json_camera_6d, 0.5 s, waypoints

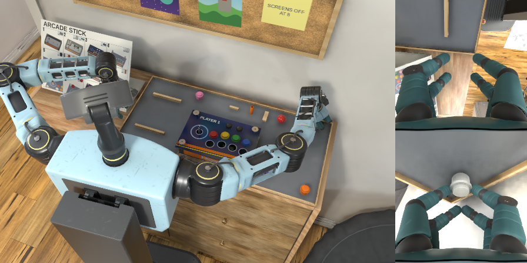R 483 -44 1491, 40 36 84, -46 -71 53, 28, tips 18 -22 131, 19 22 131, -19 8 126, -19 -7 126. L -292 -82 1389, 2 59 81, -26 78 -57, 34, tips 18 25 131, 19 -25 131, -19 -25 131, -19 25 131. Base. Camera 1227, -1 -59 -81
{"right": {"position": [0.483, -0.044, 1.491], "rotation": [-0.789, 0.603, 0.115, -0.465, -0.709, 0.530], "gripper": 0.028, "thumb": [0.018, -0.022, 0.131], "index": [0.019, 0.022, 0.131], "middle": [-0.019, 0.008, 0.126], "ring": [-0.019, -0.007, 0.126]}, "left": {"position": [-0.292, -0.082, 1.389], "rotation": [0.965, 0.203, -0.168, -0.263, 0.779, -0.569], "gripper": 0.034, "thumb": [0.018, 0.025, 0.131], "index": [0.019, -0.025, 0.131], "middle": [-0.019, -0.025, 0.131], "ring": [-0.019, 0.025, 0.131]}, "base": [0.000, 0.000, 0.000]}

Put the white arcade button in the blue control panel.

{"right": {"position": [0.355, -0.055, 1.416], "rotation": [-0.785, 0.609, 0.112, -0.473, -0.706, 0.527], "gripper": 0.013, "thumb": [0.018, -0.012, 0.128], "index": [0.019, 0.006, 0.126], "middle": [-0.019, 0.007, 0.126], "ring": [-0.019, -0.006, 0.126]}, "left": {"position": [-0.292, -0.081, 1.389], "rotation": [0.965, 0.202, -0.169, -0.263, 0.779, -0.569], "gripper": 0.034, "thumb": [0.018, 0.025, 0.131], "index": [0.019, -0.025, 0.131], "middle": [-0.019, -0.025, 0.131], "ring": [-0.019, 0.025, 0.131]}, "base": [0.000, 0.000, 0.000]}
